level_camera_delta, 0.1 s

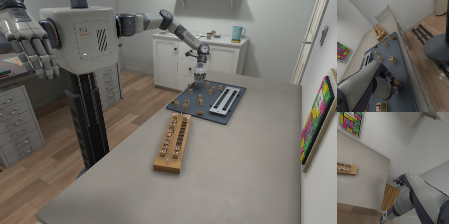R -311 173 512, 0 100 0, 73 0 -69, 96, tips 15 -12 123, 21 106 124, 4 106 125, -13 107 122, -28 104 102. L 192 541 1306, 0 100 0, 25 0 97, 5, tips 15 -33 124, 16 -60 125, 6 -44 71, -10 -41 62, -21 -40 57. Base. Camera 1434, 0 50 86, 100 -1 0

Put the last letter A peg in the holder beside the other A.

R500500500 L500483500500500500495t501484494i503515495m500500497r500500497l500500498 B500500500
